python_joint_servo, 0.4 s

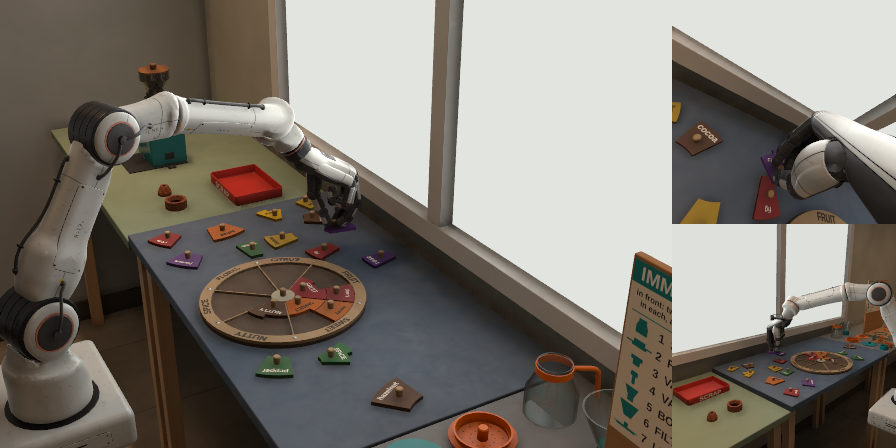R joints -17 25 82 -42 51 35, 761 161 858, 1 0 -100, 96 -26 1, 3, tips 21 54 176, 34 78 178, 8 79 178, -14 59 82, -30 58 74. Torso joints 307. Base. Camera -115 -1390 1696, 45 78 -43, 87 -50 -1
arm.servo_j([-0.301, 0.440, 1.426, -0.725, 0.889, 0.603])
arm.gripper.move(0.003)
arm.move_thumb(0.021, 0.054, 0.176)
arm.move_index(0.034, 0.078, 0.178)
arm.move_middle(0.008, 0.079, 0.178)
arm.move_ring(-0.014, 0.059, 0.082)
arm.move_little(-0.030, 0.058, 0.074)
torso.move(0.307)
base.move(0.000, 0.000, 0.000)

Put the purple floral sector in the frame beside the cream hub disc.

arm.servo_j([-0.212, 0.286, 1.624, -0.368, 0.693, 0.121])
arm.gripper.move(0.000)
arm.move_thumb(0.022, 0.059, 0.174)
arm.move_index(0.033, 0.075, 0.177)
arm.move_middle(0.009, 0.076, 0.177)
